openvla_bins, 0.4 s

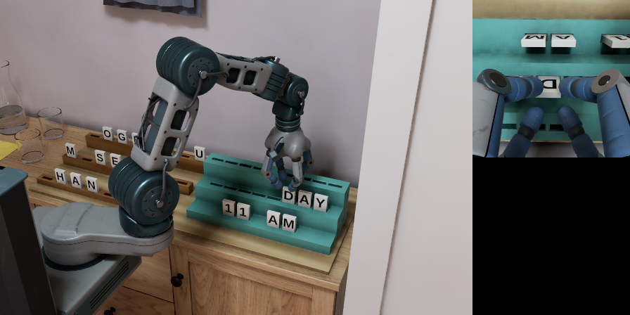R 130 58 1401, 5 83 56, -37 -50 78, 31, tips 0 -25 157, 25 0 157, 0 25 157, -25 0 157. Base. Camera 917, -1 -86 -51

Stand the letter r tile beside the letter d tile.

66 119 140 127 127 130 51 128 128 128 128 128 128 128 128 128 128 128 128 128 128 128
